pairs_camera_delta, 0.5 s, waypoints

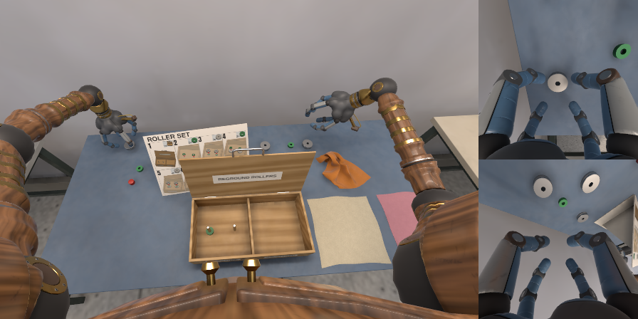R 346 -196 957, -55 17 82, -83 -25 -51, 54, tips 0 -37 179, 37 0 179, 0 37 179, -37 0 179. L -586 -105 1062, 0 52 86, 75 56 -34, 76, tips 0 48 179, 48 0 179, 0 -48 179, -47 0 179. Base. Camera 924, 0 -52 -86

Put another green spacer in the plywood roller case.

R: position x=-33 y=+37 z=+17 rotation rx=+0.3 ry=+5.2 rz=-36.1 grip=-1 thumb thumb_x=+0 thumb_y=+0 thumb_z=+0 index index_x=+0 index_y=+0 index_z=+0 middle middle_x=+0 middle_y=+0 middle_z=+0 ring ring_x=+0 ring_y=+0 ring_z=+0 | L: position x=+0 y=+0 z=+0 rotation rx=+0.0 ry=+0.0 rz=+0.0 grip=-1 thumb thumb_x=+0 thumb_y=+0 thumb_z=+0 index index_x=+0 index_y=+0 index_z=+0 middle middle_x=+0 middle_y=+0 middle_z=+1 ring ring_x=+0 ring_y=+0 ring_z=+0
